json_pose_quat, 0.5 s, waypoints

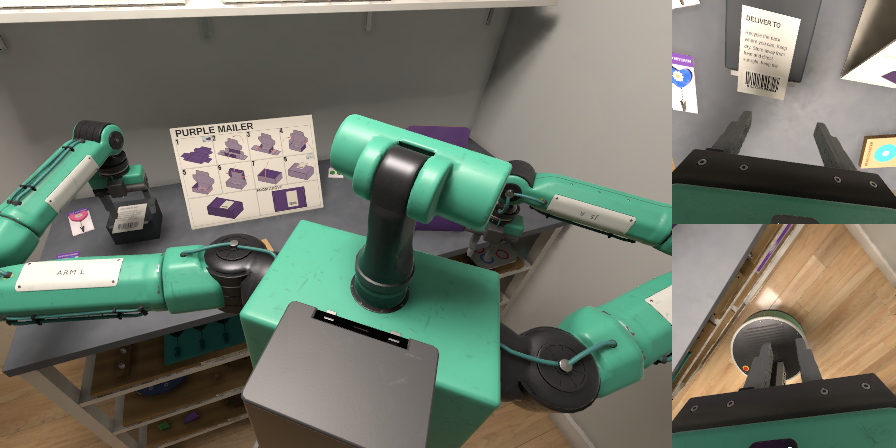R 411 -186 151, 0 1 -100, 0 -100 -1, 30. L 233 675 149, 1 0 -100, 60 -80 0, 80. Base. Camera -249 -23 747, 71 22 -67, 33 -94 4
{"right": {"position": [0.411, -0.186, 0.151], "rotation": [0.004, -1.000, 0.000, -0.001], "gripper": 0.030}, "left": {"position": [0.233, 0.675, 0.149], "rotation": [0.001, 0.950, 0.314, 0.004], "gripper": 0.080}, "base": [0.000, 0.000, 0.000]}

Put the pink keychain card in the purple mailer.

{"left": {"position": [0.239, 0.870, 0.127], "rotation": [0.001, 0.904, 0.428, 0.003]}}
